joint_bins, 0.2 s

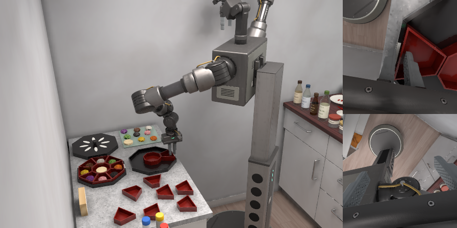R joints 8 144 55 128 -75 77 167, 230 -274 1538, 0 0 -100, 0 -100 0, 110. L joints 69 28 -118 111 -60 -30 125, 356 205 895, 0 0 -100, 69 72 0, 15. Torso joints 939. Base. Camera -502 1705 1936, 45 -79 -42, -88 -48 -3

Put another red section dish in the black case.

128 128 128 128 128 128 128 255 133 129 130 137 121 129 136 34 128 128 128 128
